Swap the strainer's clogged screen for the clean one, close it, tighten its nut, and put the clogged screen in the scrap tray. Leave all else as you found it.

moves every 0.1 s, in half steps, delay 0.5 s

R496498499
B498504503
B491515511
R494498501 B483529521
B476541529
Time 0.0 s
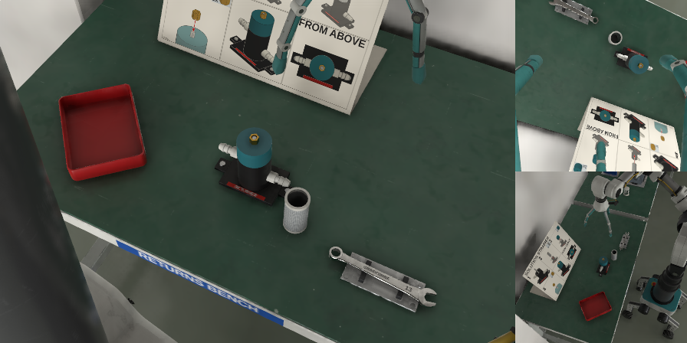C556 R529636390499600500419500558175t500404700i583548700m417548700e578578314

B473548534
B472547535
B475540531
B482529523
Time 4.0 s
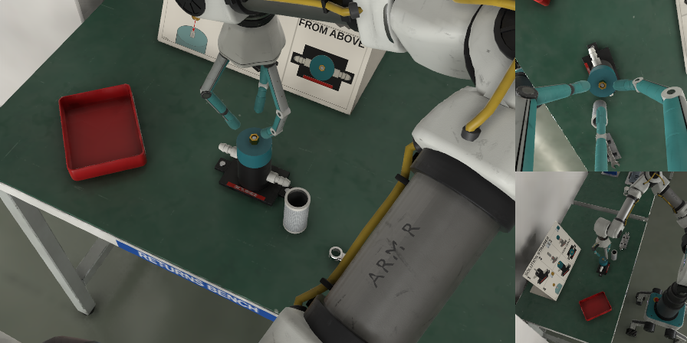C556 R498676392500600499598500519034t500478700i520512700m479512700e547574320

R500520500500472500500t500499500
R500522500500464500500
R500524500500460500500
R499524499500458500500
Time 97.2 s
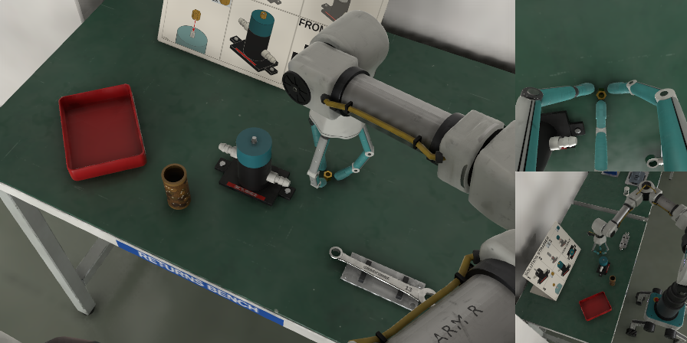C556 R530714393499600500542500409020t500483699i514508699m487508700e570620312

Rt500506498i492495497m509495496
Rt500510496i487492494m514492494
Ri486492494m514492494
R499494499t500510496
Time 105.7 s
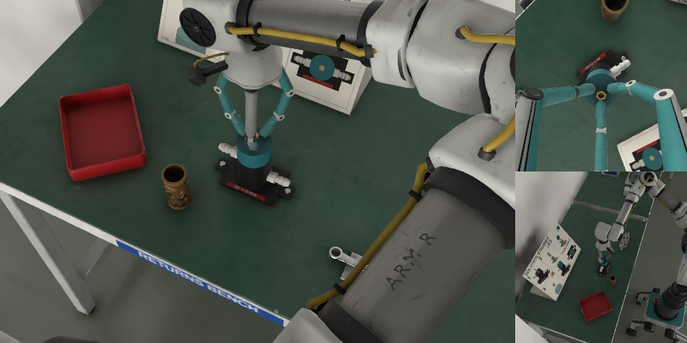C556 R499685392500600500485500599020t500484699i515508700m486509700e554587323

R497496500499352499500e509526503
R497498500499354499500
R497498500500354500500e510524501
R497498497500352500500
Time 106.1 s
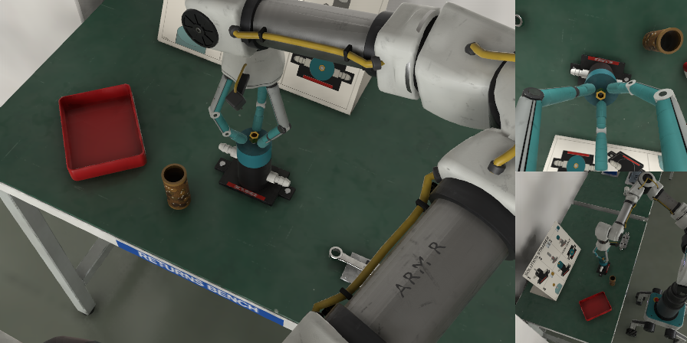C556 R499685392500600500417499556020t500484699i515508700m486509700e557593322

R497498500500352500500e507524501
R497498500500352500500
R497498500500352500500e508524500
R499498499501352499500
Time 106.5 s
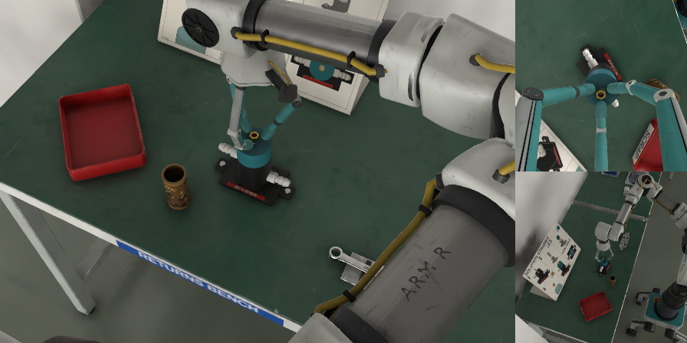C556 R499685392500600500401500486020t500484699i515508700m485509700e557595323

R497498500501360499500e506518500
R497498500501398499500
hold
R496498499500478500500
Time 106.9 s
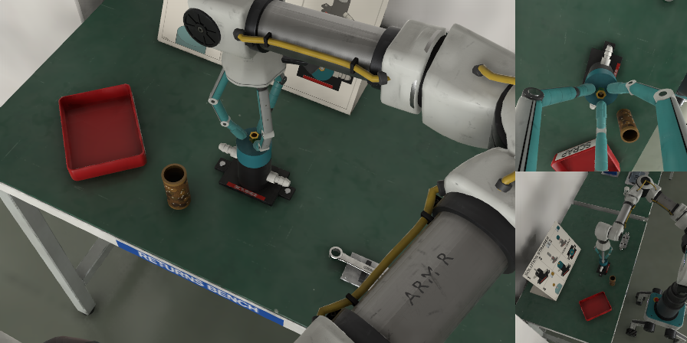C556 R499685392499600500443499417020t500484699i515508700m485509700e559599323

hold
hold
hold
Rt500504501i495497500m504497500
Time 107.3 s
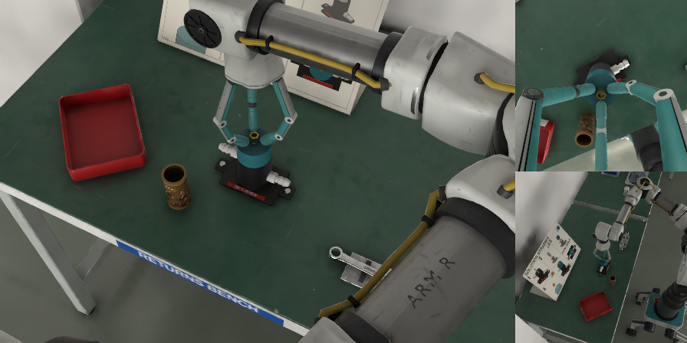C556 R499685392500600500514500401020t500484699i515508700m486509700e560603323

hold
Rt500504500i495497500m504497500
Rt500506500i495497500m505497500
Rt500506500i499500500
Rt500502499i497498498m502499499
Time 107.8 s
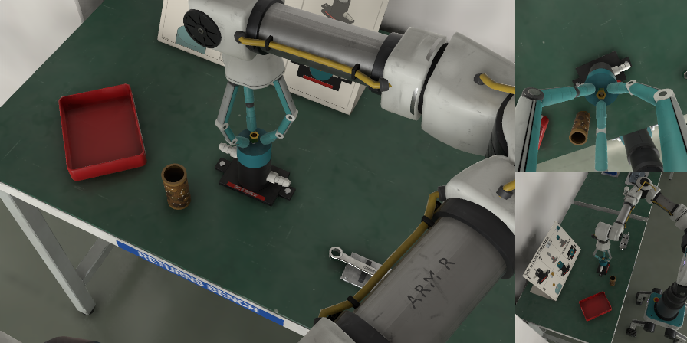C556 R499685392499600500517500401020t500484699i515508700m486509700e560603323

Rt500505497i491495496m507496496
Rt500507496i487492495m510494495
R499496499500524500500t500508497i488493496
R497496500500566500500i489494496
R497496500500608500500e494484500
R496496499500632500500
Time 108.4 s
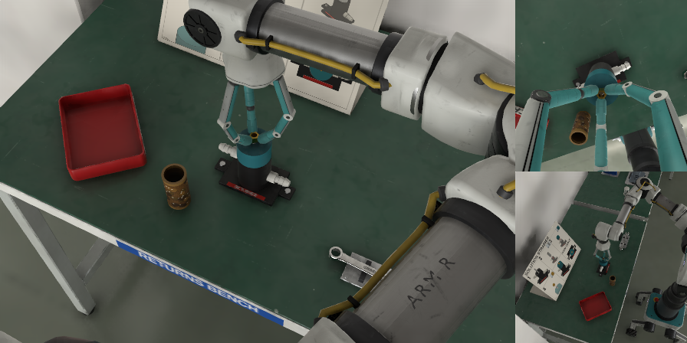C556 R499685392499600500516500401010t500489701i511506700m490506700e560603323

R497496497500640500500
R497498497500642500500t500508497i487493495m511493496e497482497
R497496500500642500500t500510496i486493494m512493495
R496496499500642500500t500511496i485492493m514492494e493476499
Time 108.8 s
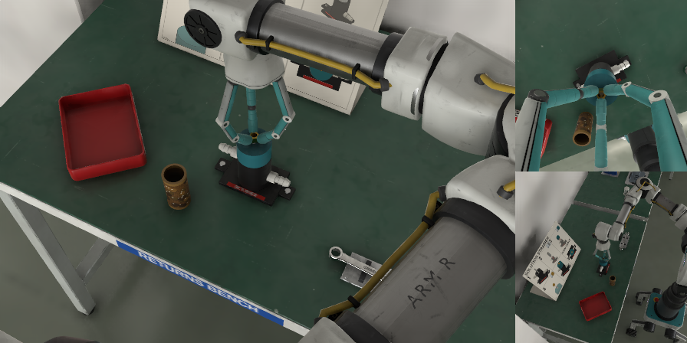C556 R499685392499600500497500400008t500489699i509505700m491505699e559602323

R497496500500642500500i485492494
R496496499500642500500e491472497
R497496497500642500500i485493494m513492495
R497496500500644500500
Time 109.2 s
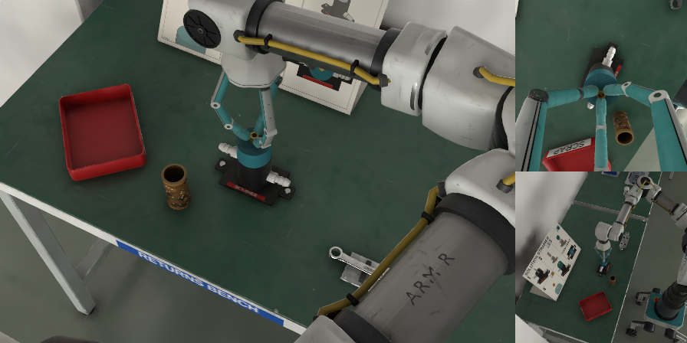C556 R499685392499600500428500431008t500489699i509505700m491505699e559599323

R496496499500644500500e491476497
R496496499500644500500
R496496499500642500500e489472497
R497496500500642500500
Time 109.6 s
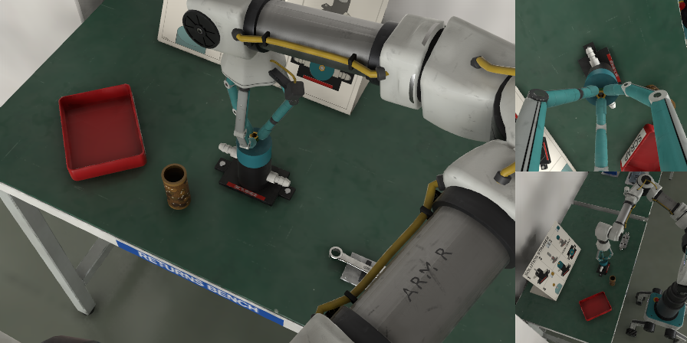C556 R499685392500600500400500494008t500489699i509505700m491505699e558596323

R497496500500642500500e486468497
R497496500500642500500
R496496499500642500500e483466498
R496496499501644499500
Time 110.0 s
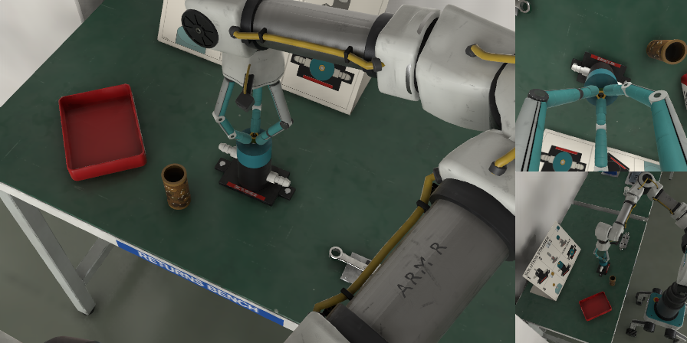C556 R499685392500600500427500568008t500489699i509505699m491505699e556591323

R497496500501644499500e480466498
R499496499500644500500
R497496500500642500500e477464498
R499496499500642500500t500510497m514491494
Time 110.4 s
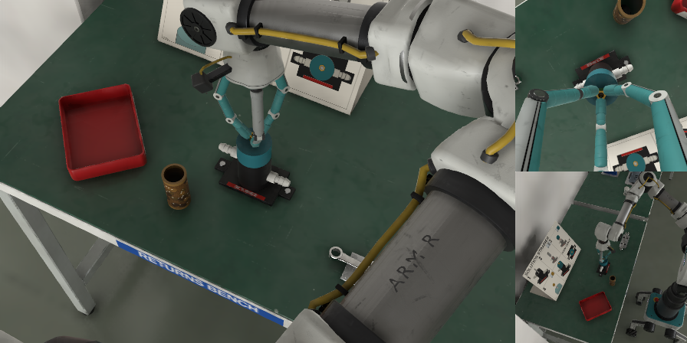C556 R499685392500600500498500600008t500490699i509505700m491505699e553586323

R496496499501642499500e469458498
R496496499501642499500
R497496497500618500500e469462498
R499496499500576500500
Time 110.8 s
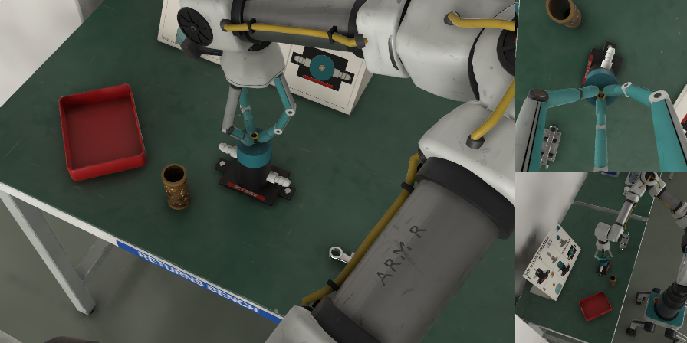C556 R499685392500600500578500563008t500490699i509505700m491505700e549579323

hold
hold
hold
hold
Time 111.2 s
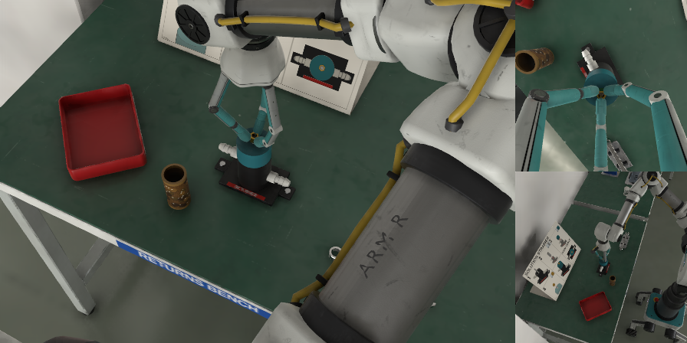C556 R499685392500600500600500498008t500490699i509506700m491505699e545574322

Rt500506498i490494496m510494496
hold
hold
R497494497
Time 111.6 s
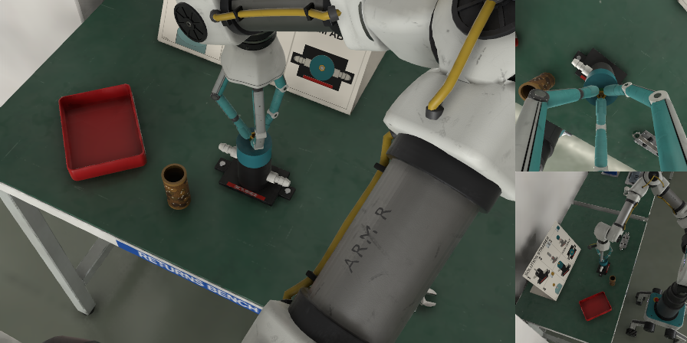C556 R499685392500600499594500466008t500490699i509505700m491505699e542571322

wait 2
R496496499500498500500t500504499i494497498m505497498
R496496499500492500500t500501500i499500500m499500500
R496496499500472500500t500499500i501500500m499501500
R496496499500448500500t500498500i501501500m498501500
R499496499500412500500t500497500i502501500m498501500
R499498499500384500500t500497500i502501499m498501500e535542501
R499500499500364500500t500497500i503502499m497502500
R497498500500356500500e531544502
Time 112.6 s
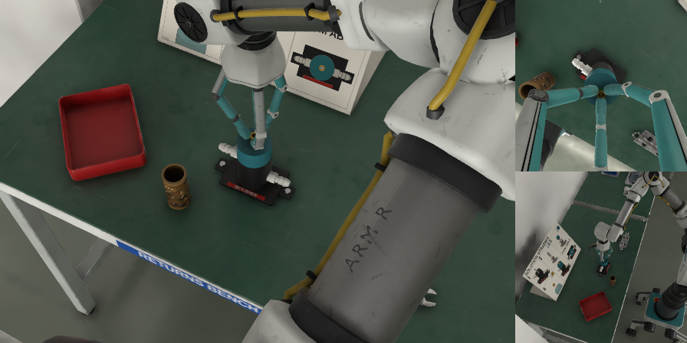C556 R499685392500600499594500467010t500489700i510506700m490505700e542571322

R497498500500354500500t500498500
R497498500500352500500t500499500e526542502
R497498500500352500500
R499498499500352500500e521536501
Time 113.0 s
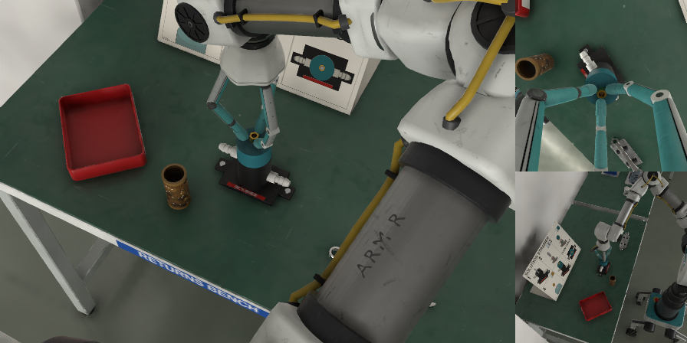C556 R499685392500600500600500507016t500486700i513507700m488507700e546575322

R497498497500352500500
R496498499500352500500e517530500
R497500497499352499500
R497498500501352499500
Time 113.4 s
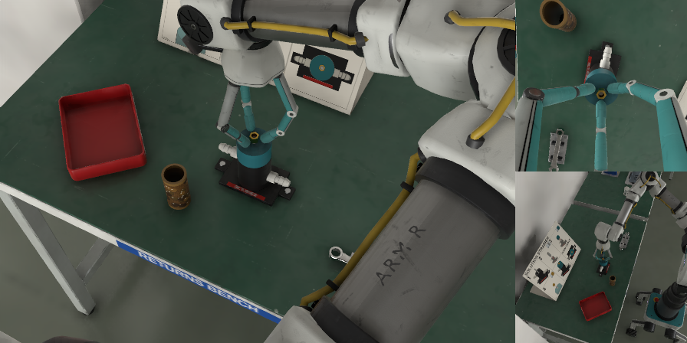C556 R499685392500600500563500578021t500483700i515509699m486508700e551582322

R499498499501354499500e516534501
R497496500500354500500
R497498500499352499500e510526501
R497498500499352499500
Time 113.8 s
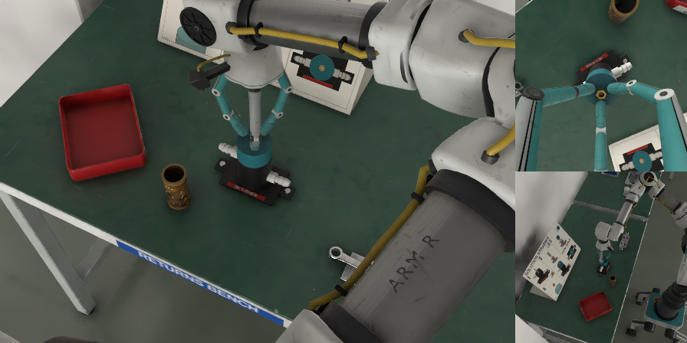C556 R499685392500600500485500599021t500483700i515509699m486508700e554587322

R499498499500352500500e509524503
R499498499500352500500
R497498500500352500500
R496498499501352499500e507524501
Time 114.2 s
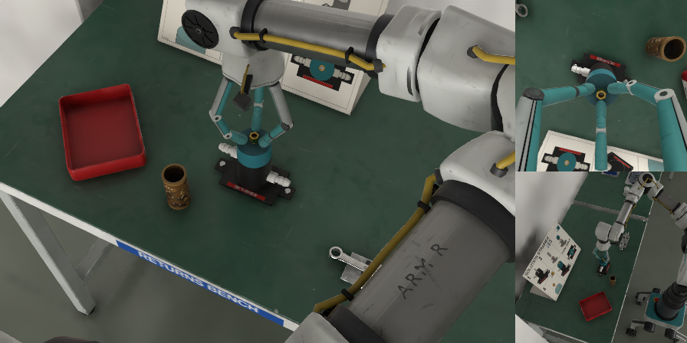C556 R499685392500600500411500546021t500483700i515509699m486508700e557594323

R497498500501352499500
R497498497501352499500
R497498497500352500500e506520500
R497498500499360499500
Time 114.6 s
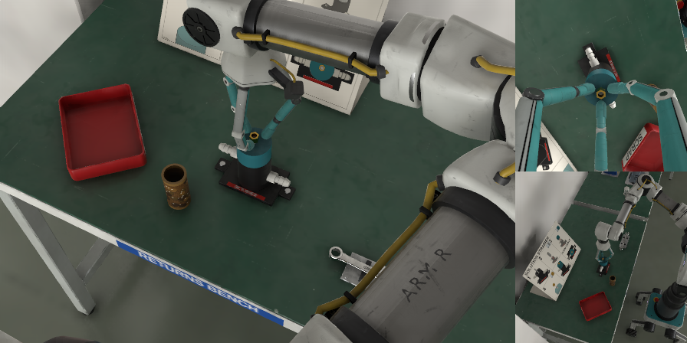C556 R499685392499600500403499475021t500483700i515509699m486508700e558596323

R497498500499398499500
hold
hold
hold
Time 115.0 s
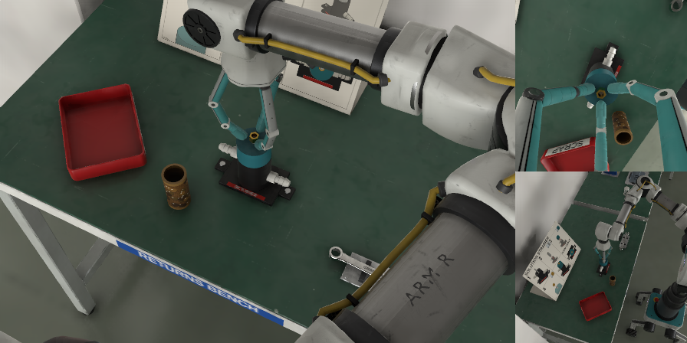C556 R499685392500600500463500407021t500483700i515509699m486508700e559602323

hold
hold
Rt500505500i496497500m505497500
hold
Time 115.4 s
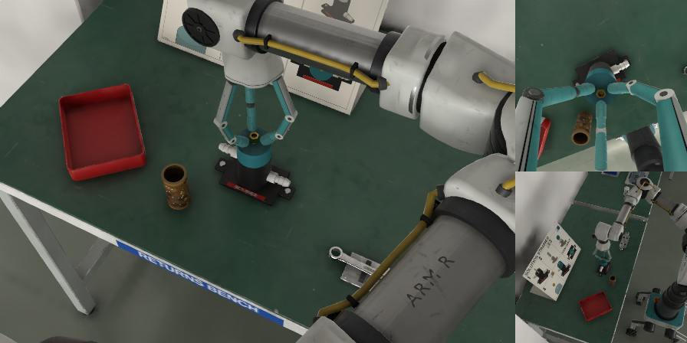C556 R499685392500600499515499401021t500483700i515509699m486508700e559603324

Rt500505500i496497500m505497500
Rt500505500i496498500m505497500
Rt500501500i495498500m501499500
Rt500503499i497498499m504498498
Rt500507497i492495496m509495496
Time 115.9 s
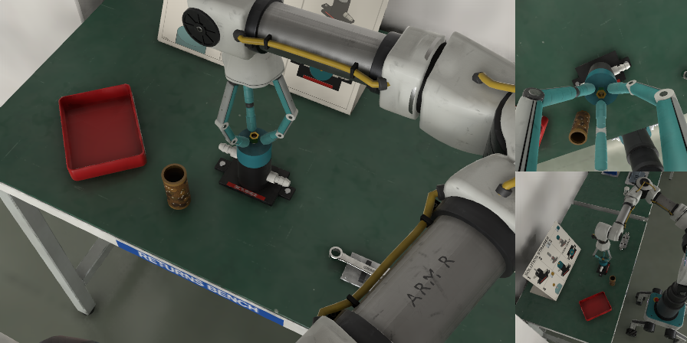C556 R499685392500600499517500401016t500486700i513507700m488507700e559603324

Rt500511496i488493494m514492494
R499498499500524500500t500508497i490495496m511494496
R499496499500566500500
R499496499500606500500e500490497
R499498499501630499500
R497498500501638499500e499480496
R497498497501642499500t500509497i490494496m512492495
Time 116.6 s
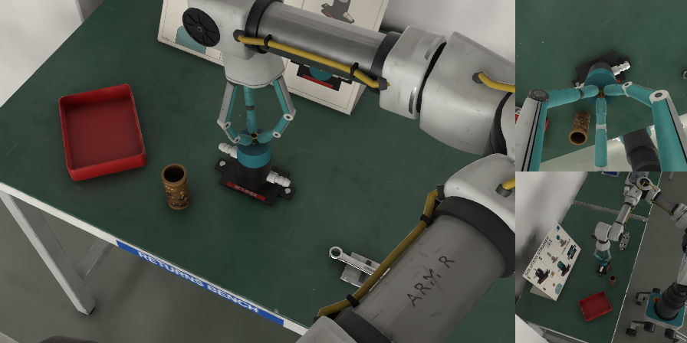C556 R499685392500600499517499401009t500489699i510505699m491505700e559603324

R497498497500644500500t500510496i488493495m513491494e499480496
R497498497500644500500t500511496i487492494m515491493
R497498497500642500500e493478499
R497498497500642500500i487493495
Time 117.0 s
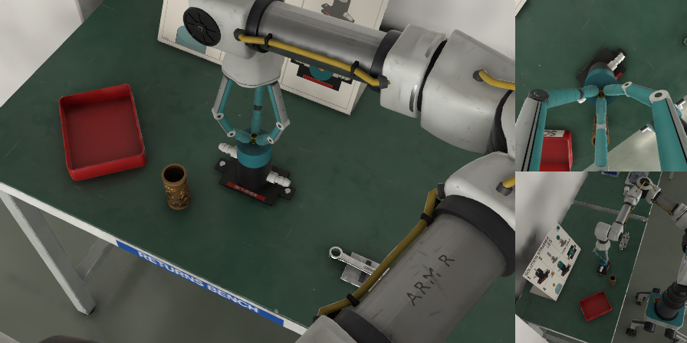C556 R499685392500600500461500408008t500489699i510505699m491505700e559601323

R497498497500642500500m514491494e494478497
R497498497501644501500
R496496499500644500500e493474496
R496498499500644500500
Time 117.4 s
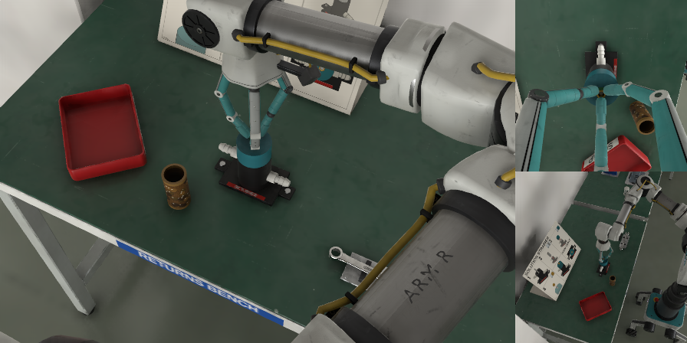C556 R499685392500600500411500455008t500489699i509505699m491505700e558598323

R496498499500642500500
R496498499500642500500e491476497
R496498499500642500500
R496498499500642500500e486472500
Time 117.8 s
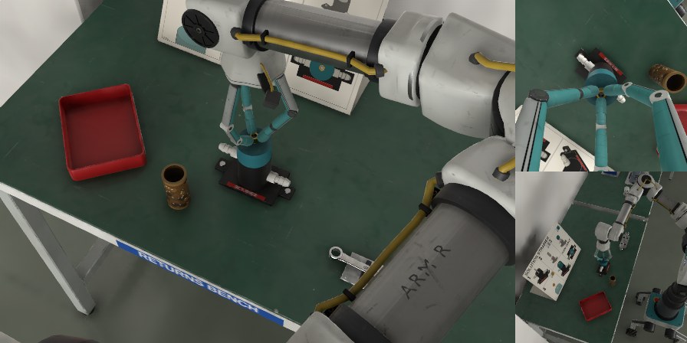C556 R499685392500600500410500543008t500490699i509505699m491505700e557594323

R496498499500642500500
R496498499500644500500e484470499
R497498500500644500500
R497498500501644499500e482466499
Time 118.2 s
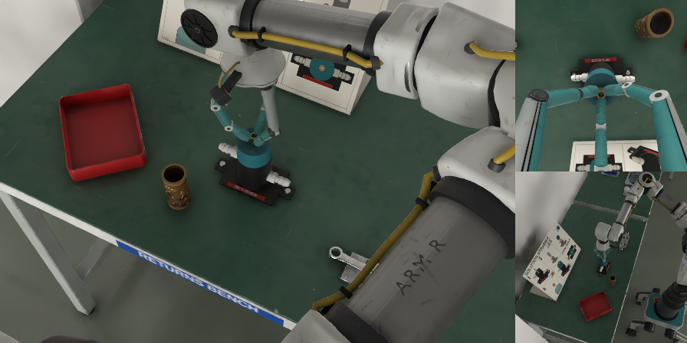C556 R499685392500600500459500591008t500490699i509505699m491505700e556591323

R497498500501642499500
R497498500501642499500e477462498
R497498500501642501500
R497498500500642500500e474462498
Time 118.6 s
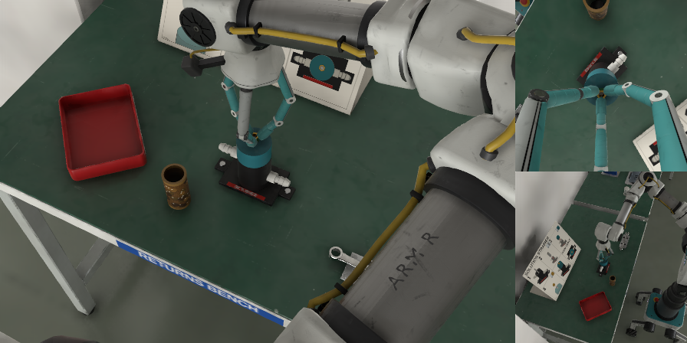C556 R499685392500600500537500593008t500490699i509506699m491505700e553586323

R497498500500620500500
R497498500500576500500
R497498500501536499500
hold
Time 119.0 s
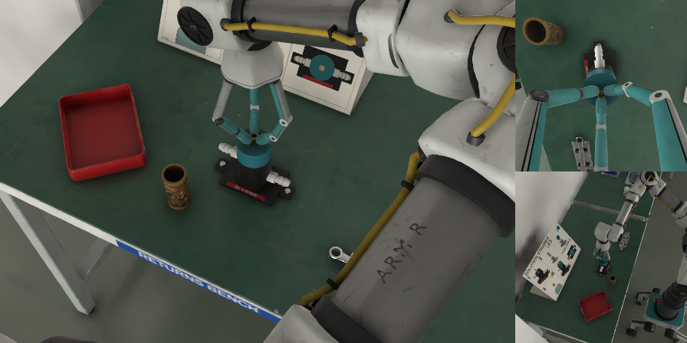C556 R499685392500600500596500528008t500490699i509505699m491505700e548578323

hold
hold
R497498500500496500500t500507498i490494496m511493496
R497498500500490500500t500502500i497498499m504498499
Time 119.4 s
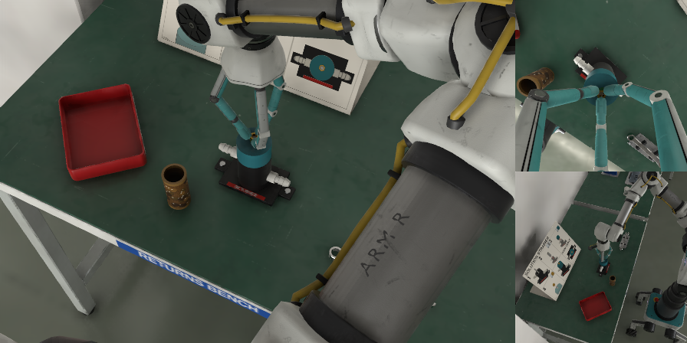C556 R499685392500600499595500470008t500490699i509506699m491505700e546575323

R497498500500472500500t500499500i501500500m499500500
R497498500500448500500t500499500i501501500m499501500
R497498500500416500500t500498500i502501500m499501500e520526500
R499498499500388500500t500498500i502501500m499501500
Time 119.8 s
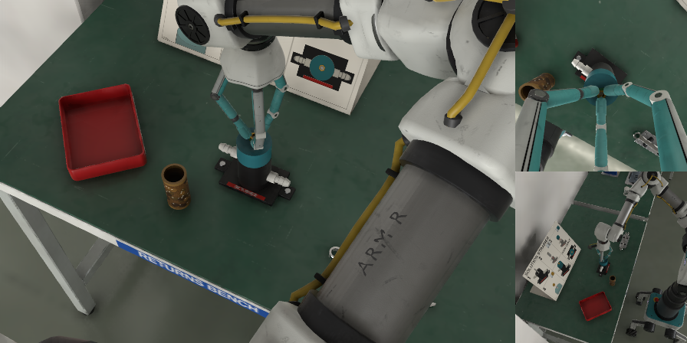C556 R499685392500600500594500465008t500490699i509505699m491505700e545574323

R497498497500370500500t500496500i503502500m498502500
R499498499500364500500i502501500m497502499e525536499
R499498499500362500500t500499500
R497498500499360499500t500499500i501500500
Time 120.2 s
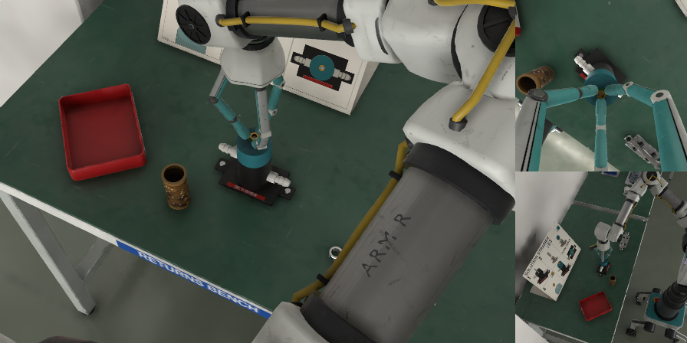C556 R499685392500600500599500483012t500488699i511507699m489506700e546575323

R496500499499360499500e520538502
R497498500500360500500
R497498500500360500500e517532500
R497498497500360500500
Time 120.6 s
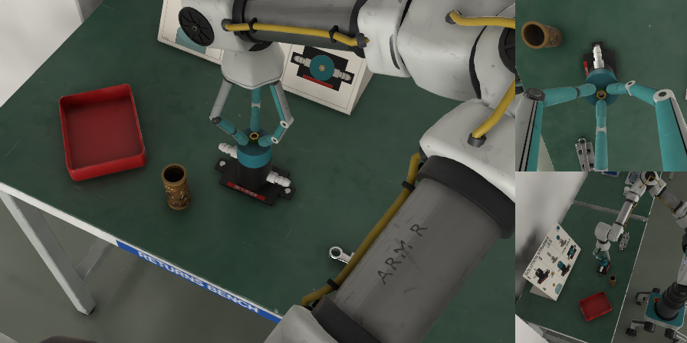C556 R499685392500600500586500552019t500484699i513508699m486508700e550581323

R499498499500360500500e511528503
R499498499500360500500
R497498500500360500500e513526498
R496498499501360499500
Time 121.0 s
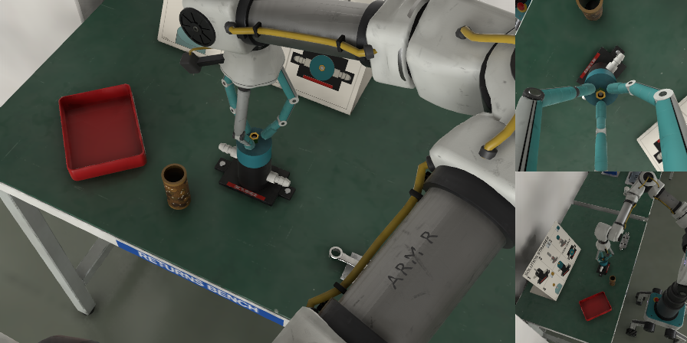C556 R499685392500600500524500597020t500484699i514508700m485508699e553586323

R496498499501358499500e509526503
R497498500500358497500
R499498499499360499500e507522504
R499498499499360499500
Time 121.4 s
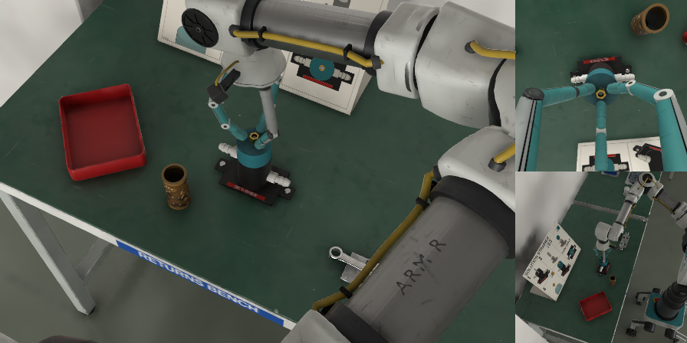C556 R499685392500600500448500585020t500484699i514508700m485508699e556591323

R497498500500360500500e510522498
R496498499500368500500
R497498500500404500500
R497496500500446500500
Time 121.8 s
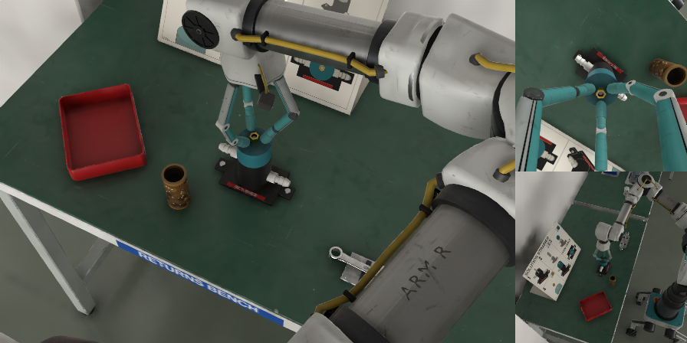C556 R499685392500600500402500522020t500484699i514508700m485508699e557595323

hold
hold
hold
hold
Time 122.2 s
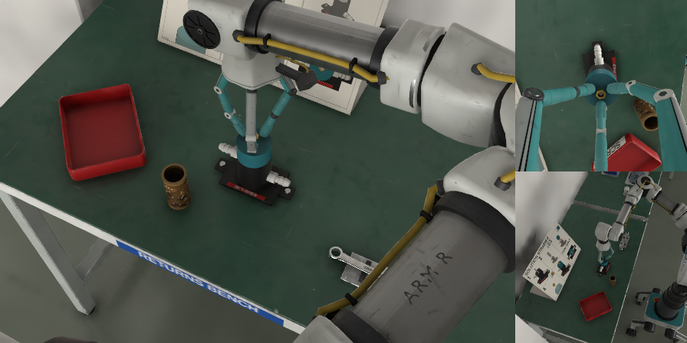C556 R499686392499600500414499448020t500484699i514508700m485508699e558599323

hold
hold
R497500500
hold
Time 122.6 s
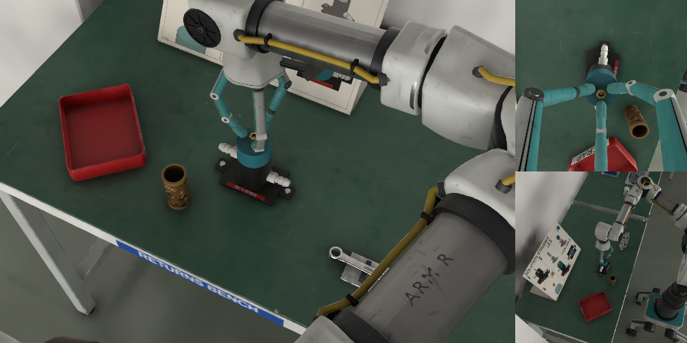C556 R499685392499600500423499436020t500484699i514508700m485508699e559600323

hold
Rt500505500i496497500m504498500
hold
Rt500505500i496498500m504498500
Rt500505500i499500500m504498500
Rt500501500m504498500
Rm504498500
Rt500504498i495497498m503498498
Rt500509497i490494496m507495496
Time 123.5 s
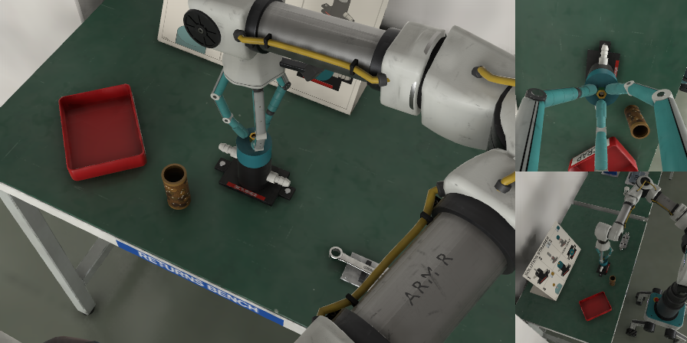C556 R499686392499600500423499436013t500488699i512506700m489507699e559600323

Rt500510497i489494496m508495496
hold
R497498497501522499500i490494496m509494496
R497498497501564499500
R497498497500602500500
R496498499500624500500t500509497i489494496e494482500
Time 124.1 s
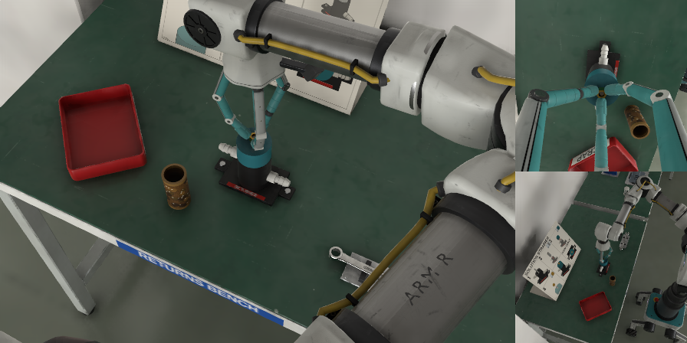C556 R499686392499600500423499436009t500490699i510506699m491505699e559600323

R496498499500632500500m510494496
R496498499500634500500t500511496i488493495m511493495e491472497
R496498499500636500500t500512496i486492495m513492495
R496498499500636500500
R496498499500636500500i487492495e492480500
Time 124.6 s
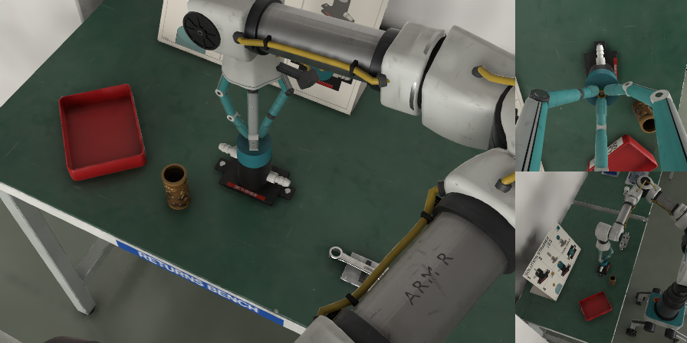C556 R499686392500600501409500459008t500490699i510506699m491505699e559600323

R496498499501634501500
R496498499501634501500e493476496
R496498499501634501500
R496498499500636500500e487472499
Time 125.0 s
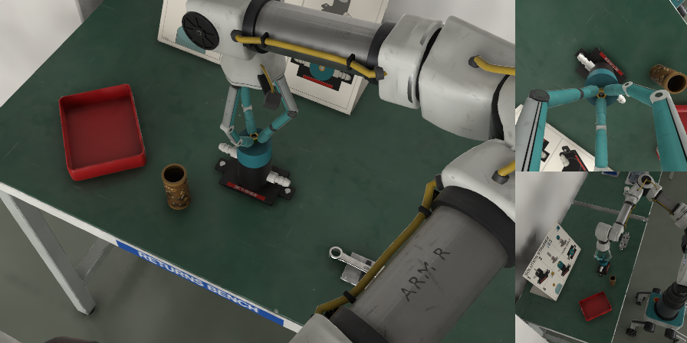C556 R499686392500600500405500532008t500490699i510505699m491505699e557595323

R496500499500636500500
R497498500500636500500e486474500
R497498500500636500500
R497498500500636500500e484472499
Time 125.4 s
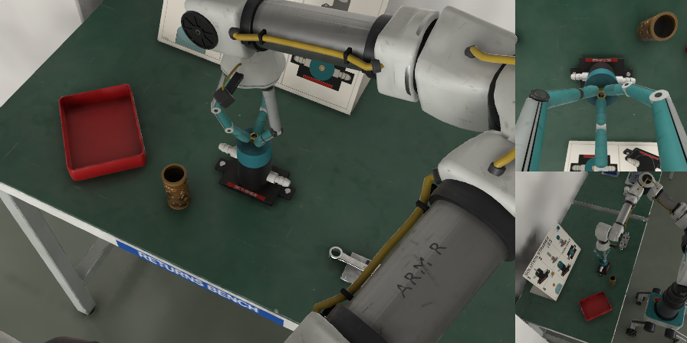C556 R499686392500600500453500588008t500490699i510505699m491505699e556592323

R497500500500636500500
R497500500501636499500e480466498
R497500500501634499500
R497500500501634499500e476464499
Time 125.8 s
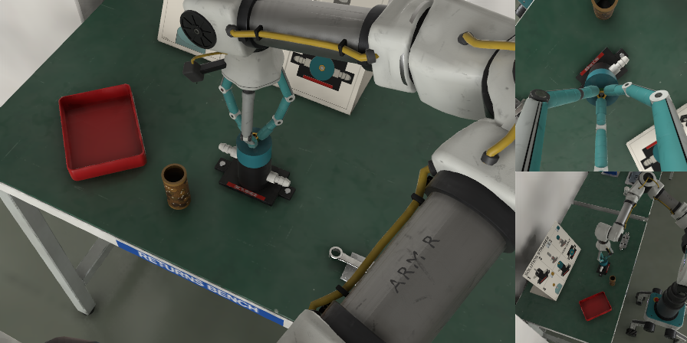C556 R499686392500600500528500596008t500490699i510506699m491505699e554587323

R497500500500634500500
R497498500500614500500
R497500500500572500500
hold
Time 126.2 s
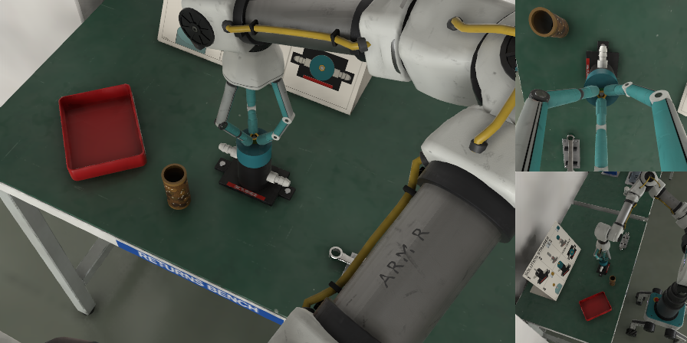C556 R499686392500600499587500550008t500490699i510506699m491505699e551582323

hold
hold
hold
R499498499500498500500t500508497i490494496m510493496
